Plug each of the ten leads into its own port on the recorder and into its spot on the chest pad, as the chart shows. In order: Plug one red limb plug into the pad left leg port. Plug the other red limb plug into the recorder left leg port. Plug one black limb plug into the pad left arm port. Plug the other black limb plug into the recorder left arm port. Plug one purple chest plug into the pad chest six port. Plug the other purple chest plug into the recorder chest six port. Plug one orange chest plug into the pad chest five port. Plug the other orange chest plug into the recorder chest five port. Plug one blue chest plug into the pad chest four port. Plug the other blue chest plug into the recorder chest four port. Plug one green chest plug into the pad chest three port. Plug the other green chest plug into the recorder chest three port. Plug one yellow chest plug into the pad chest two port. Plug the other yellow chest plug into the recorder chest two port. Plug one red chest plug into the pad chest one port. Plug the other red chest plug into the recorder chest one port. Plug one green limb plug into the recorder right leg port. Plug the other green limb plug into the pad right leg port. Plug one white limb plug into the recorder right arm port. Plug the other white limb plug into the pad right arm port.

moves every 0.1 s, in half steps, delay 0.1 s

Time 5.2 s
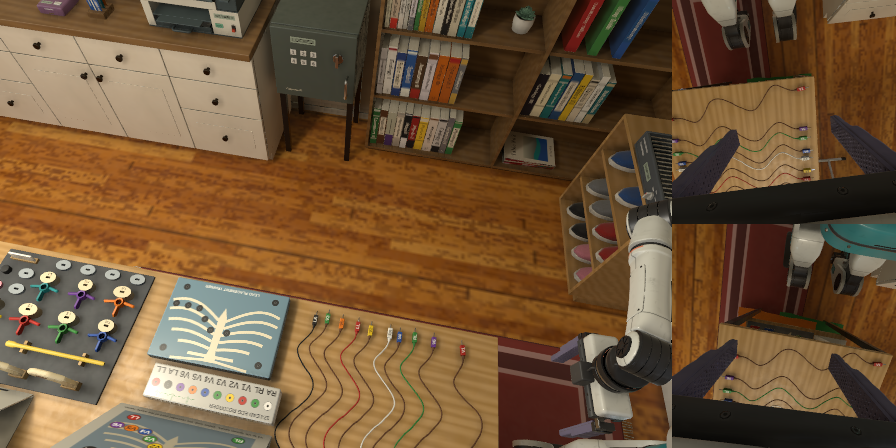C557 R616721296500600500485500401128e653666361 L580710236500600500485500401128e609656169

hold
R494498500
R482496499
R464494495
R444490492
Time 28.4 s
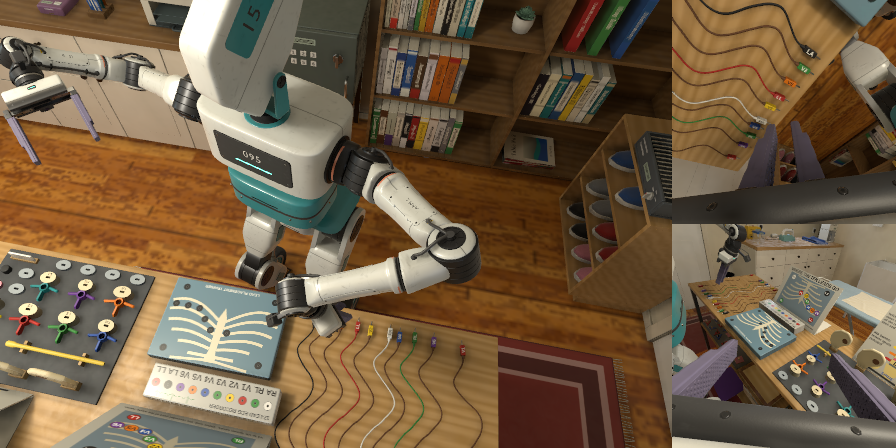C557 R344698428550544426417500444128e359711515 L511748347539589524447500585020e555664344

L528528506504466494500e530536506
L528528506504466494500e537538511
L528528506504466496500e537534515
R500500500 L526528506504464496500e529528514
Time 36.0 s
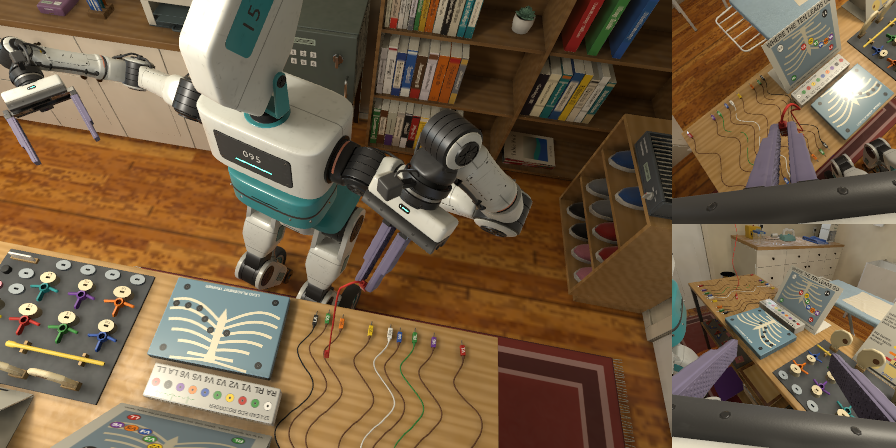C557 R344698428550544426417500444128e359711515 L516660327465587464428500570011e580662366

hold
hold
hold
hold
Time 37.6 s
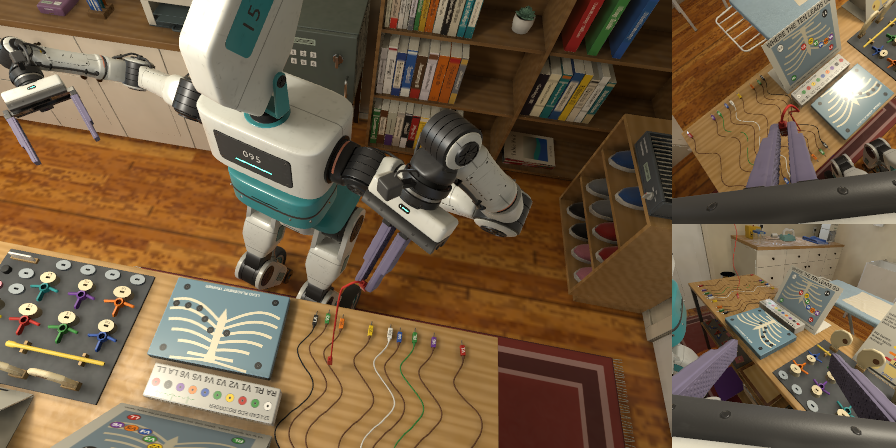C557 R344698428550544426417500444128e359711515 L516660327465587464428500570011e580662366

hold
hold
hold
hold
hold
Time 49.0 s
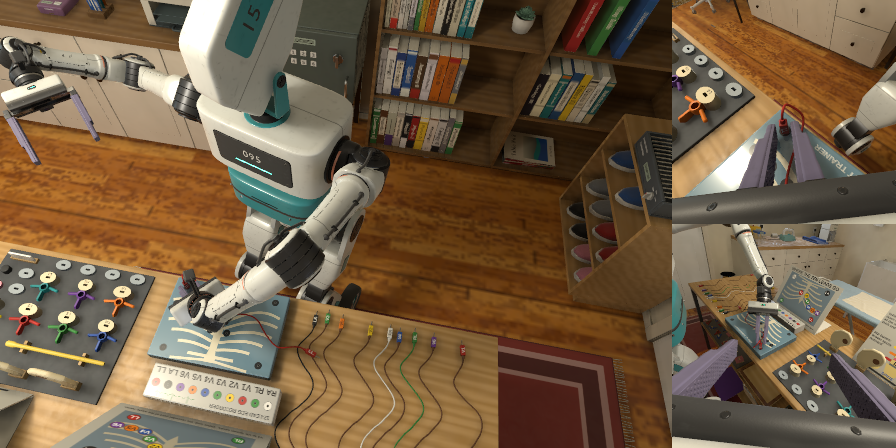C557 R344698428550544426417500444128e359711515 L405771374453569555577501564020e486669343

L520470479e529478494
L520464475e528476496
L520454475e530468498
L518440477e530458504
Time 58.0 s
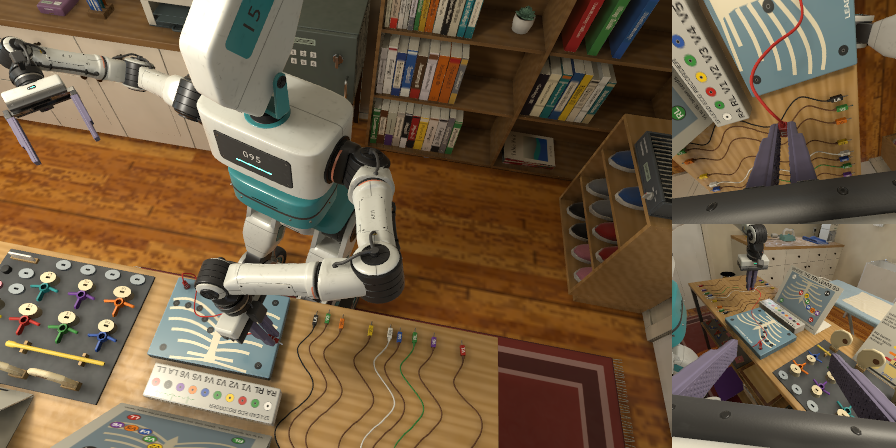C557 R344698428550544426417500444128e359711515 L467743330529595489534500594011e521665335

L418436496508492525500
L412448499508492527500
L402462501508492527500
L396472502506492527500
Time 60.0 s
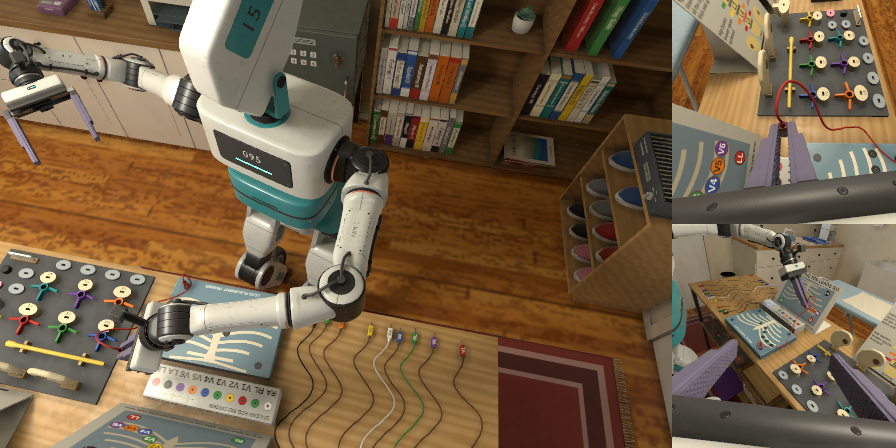C557 R344698428550544426417500444128e359711515 L391739318434575501502500600011e507683333

L532542472501496510500
L519548485500498506500
L508550495
L504552498
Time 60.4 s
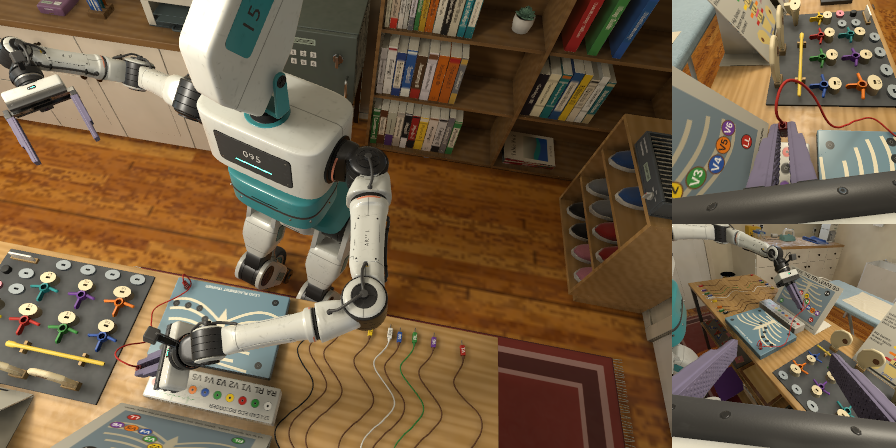C557 R344698428550544426417500444128e359711515 L398749313429570500500500600011e518692331

L504548498e498518502
L502540500e498514502
L502528500e494508500
L502518500e498508500
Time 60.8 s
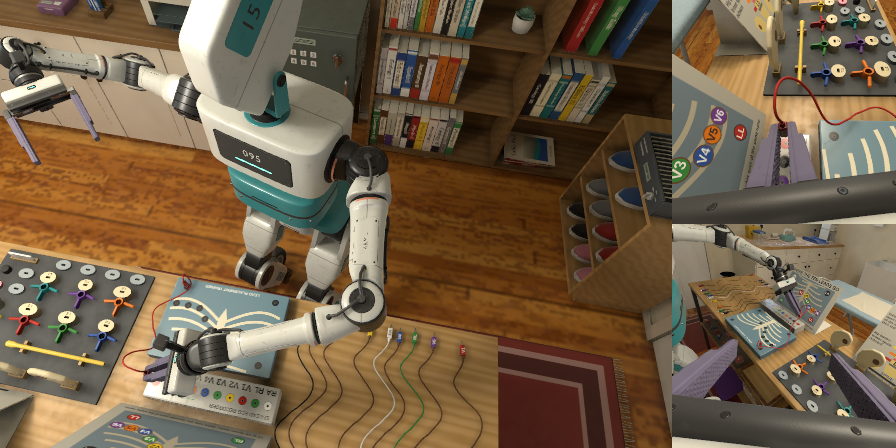C557 R344698428550544426417500444128e359711515 L398759313429570500500500600011e518696332

L500506500
hold
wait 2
L502506498
L502510498
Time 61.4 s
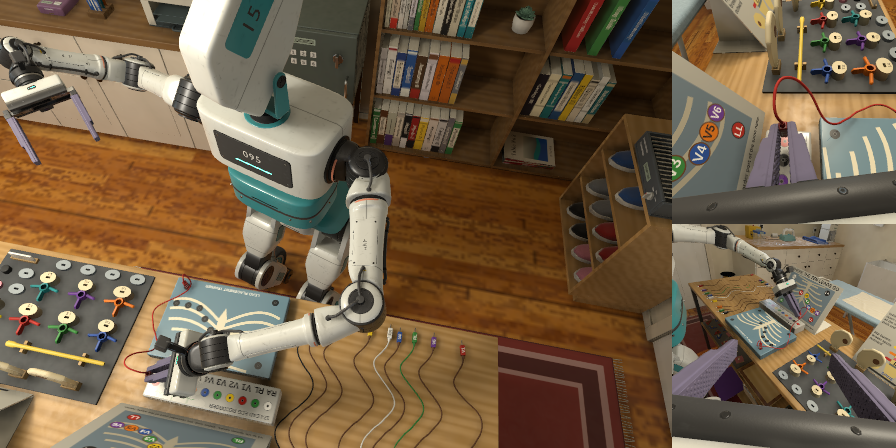C557 R344698428550544426417500444128e359711515 L398760313429570499500501600011e518697332

L502514496502500502500
L502518496502500504500
L500518496
L498514498
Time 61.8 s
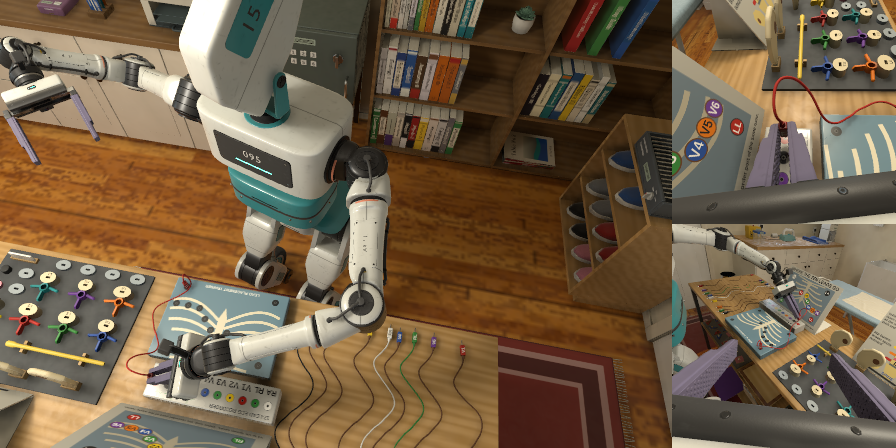C557 R344698428550544426417500444128e359711515 L399763312428569500500500600011e518700332

L496512500
L496512500
L498514500
L500518500
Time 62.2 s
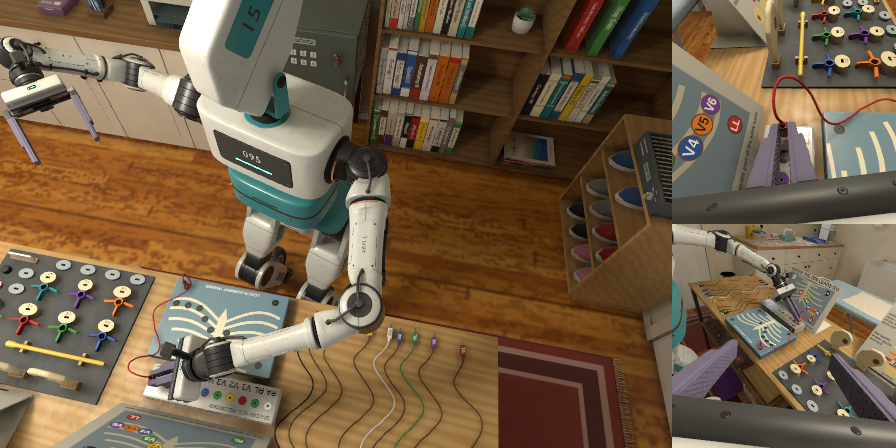C557 R344698428550544426417500444128e359711515 L398766312427569500500500600011e517702332

L502522500
L502526500
L502524500
L502526500
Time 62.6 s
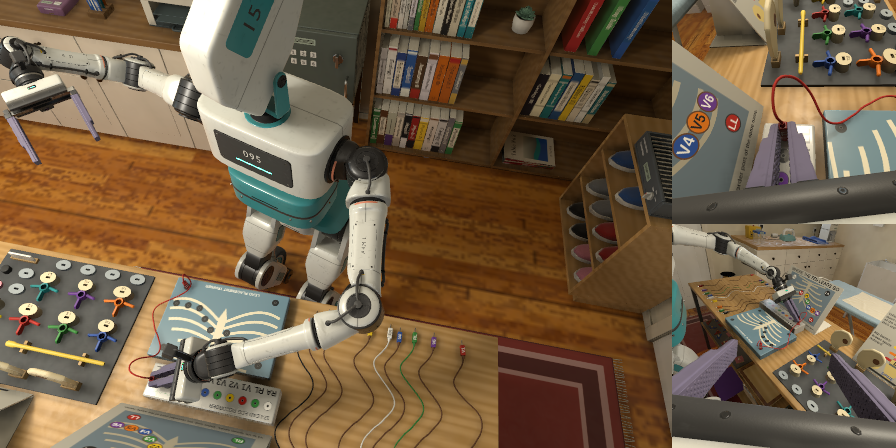C557 R344698428550544426417500444128e359711515 L398768312427568500500500600011e517704333

hold
hold
L502506500
L502498500
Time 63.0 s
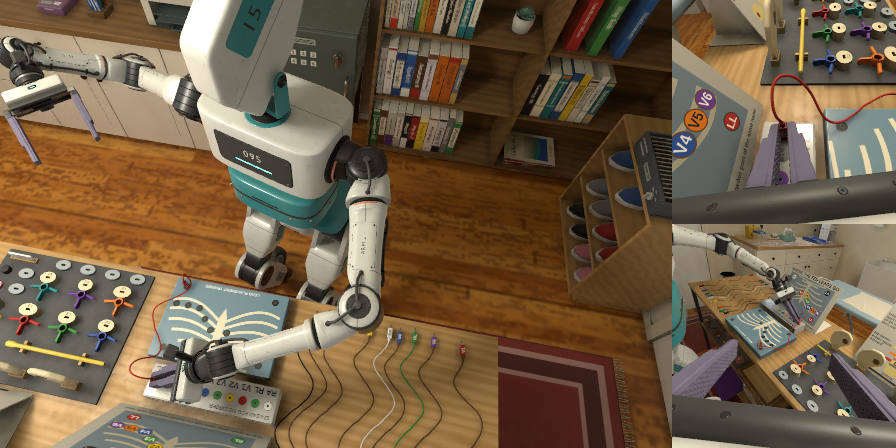C557 R344698428550544426417500444128e359711515 L398769312426568500500500600011e517705333

L502496500
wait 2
L502498500
L502502500500500500510
L502502500500500500509
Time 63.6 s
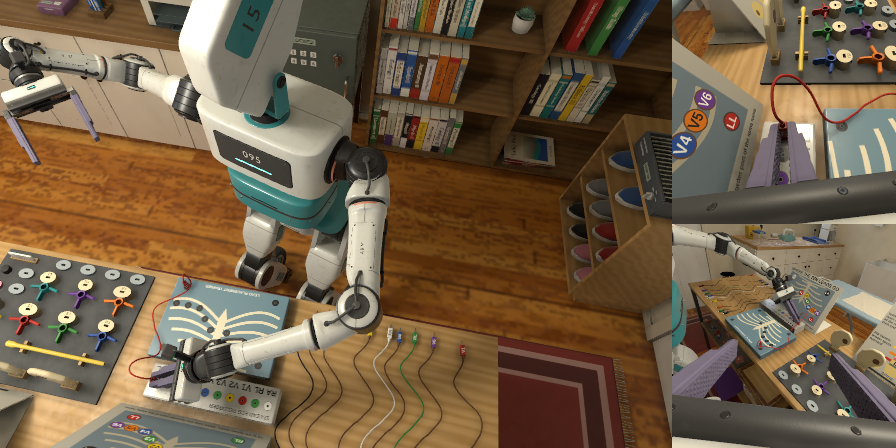C557 R344698428550544426417500444128e359711515 L398769312427569500500500600011e516704333

hold
hold
hold
hold
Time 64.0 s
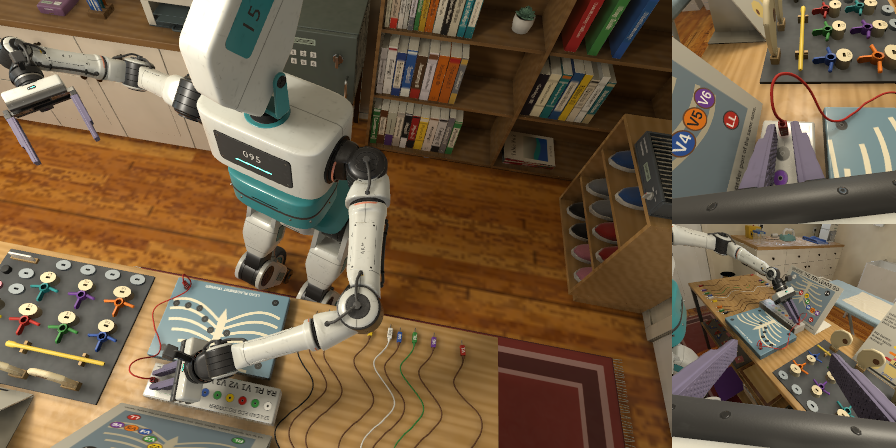C557 R344698428550544426417500444128e359711515 L398770312427569500500500600020e517704333

L500500500
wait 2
L504496500
L510490501
L518482499
L524474498
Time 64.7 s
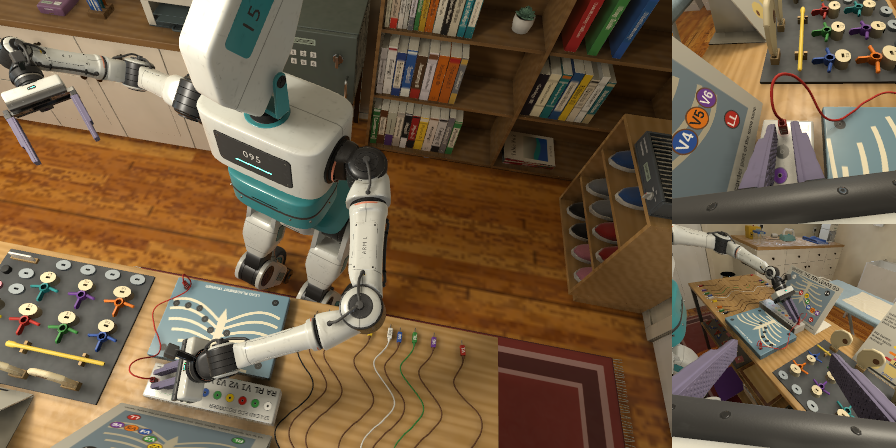C557 R344698428550544426417500444128e359711515 L400768312427569500500500600020e518703333

L530466500
L534460501
L532448500
L528436500
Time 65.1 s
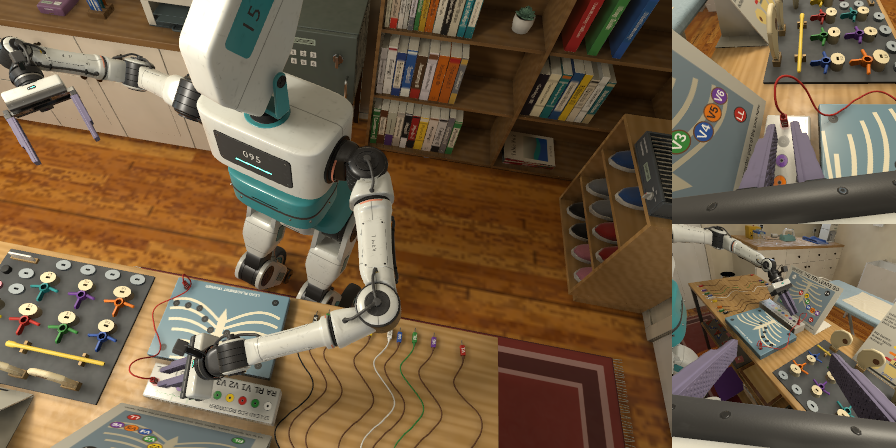C557 R344698428550544426417500444128e359711515 L406760312427569500500500600020e525699332

L524420500
L522414502500500498500e522450500
L524426506500496494500
L531444510501492488500
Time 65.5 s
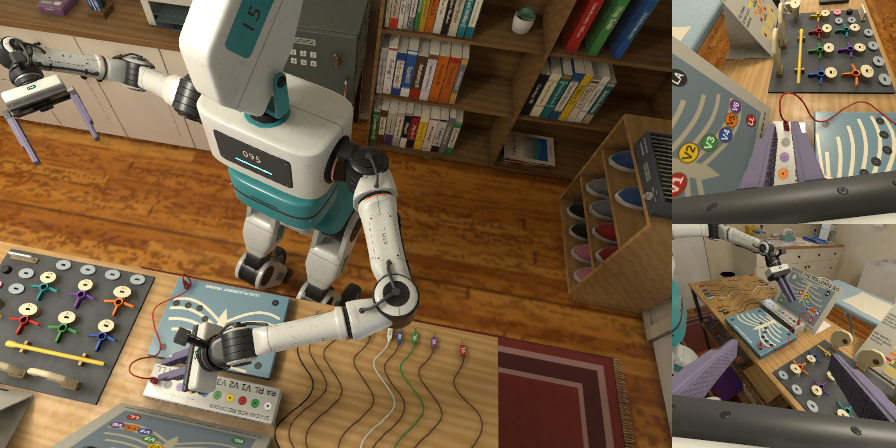C557 R344698428550544426417500444128e359711515 L412743312428569499499500600020e532691332

L541472515503486482500
L549492518504482478500
L553506520504478474500
L554510522504476472500
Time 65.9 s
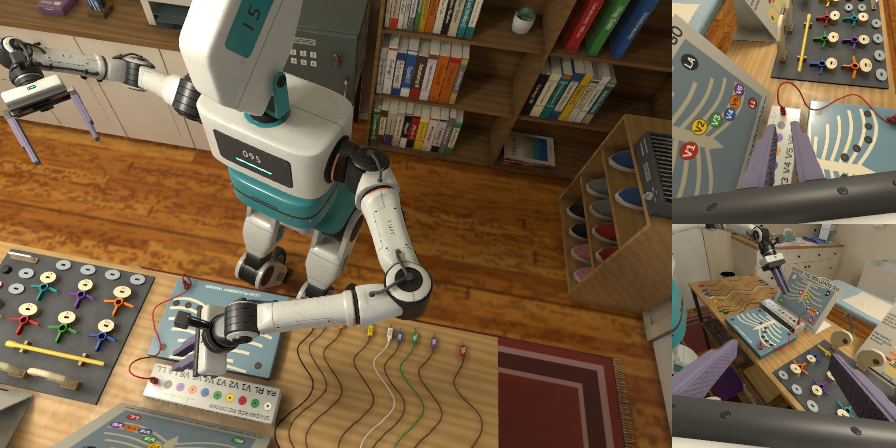C557 R344698428550544426417500444128e359711515 L421738316439579493487499599020e536681333

L556512524506478472500
L558512524506478472500
L558510522508476475500
L558510524510476475500
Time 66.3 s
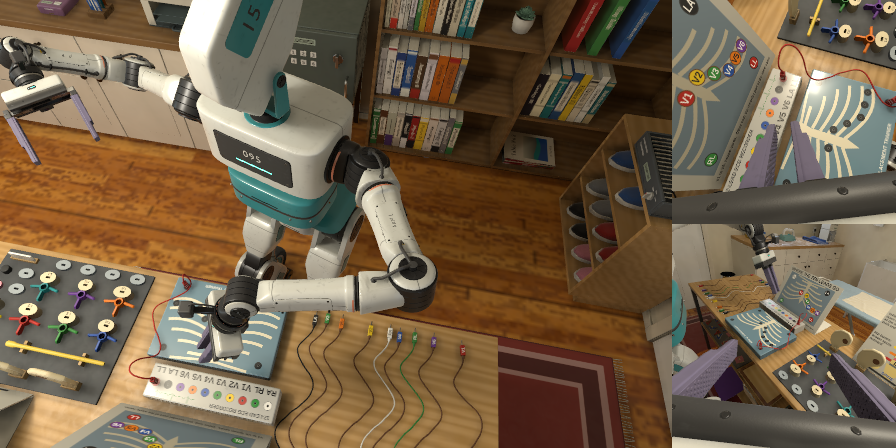C557 R344698428550544426417500444128e359711515 L434740321458590487469500595020e537674334

L558510526510478473500e492474505
L556510528512478473500e490472505
L556510528514476475500e492482503
L556512528514476475500
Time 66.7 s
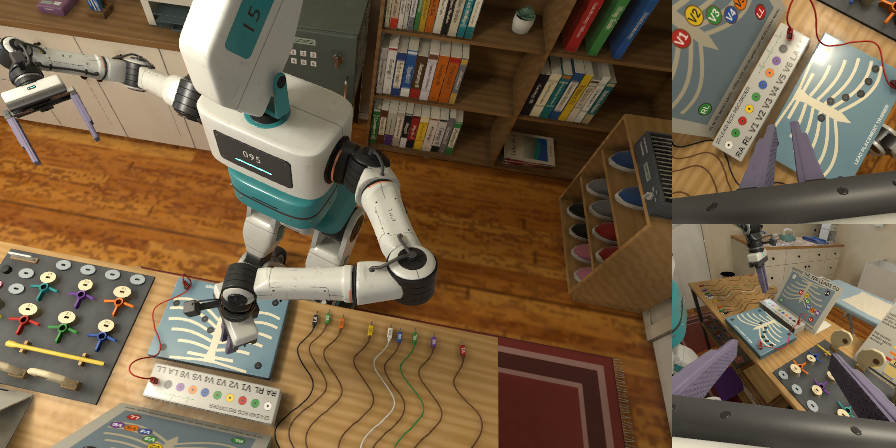C557 R344698428550544426417500444128e359711515 L446742327478597489453499588020e536669335

L556514530514478477500
L554516530516478477500
L554520528518476477500
L554524528518476479500
